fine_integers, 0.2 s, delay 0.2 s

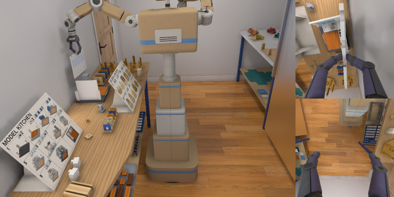R 392 -119 398, 0 0 -100, 0 100 0, 126, tips 0 -74 146, 0 74 147. L -53 743 377, 0 -1 -100, 14 99 -1, 1, tips 0 9 145, 0 -9 145. Base. Camera -1855 -35 959, 87 11 -49, 9 -99 -7
39152,-11914,39826,1,-31390,33,12610,0,-7440,14612,0,7365,14673,-5302,74251,37727,-2171,-31304,111,125,0,858,14466,0,-927,14543,0,0,0

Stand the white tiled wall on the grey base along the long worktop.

39152,-11863,39832,-3,-31403,57,12610,0,-7436,14613,0,7360,14675,-7146,75958,29379,220,-31385,4,0,0,-1527,13044,0,2594,12194,17,5,-2
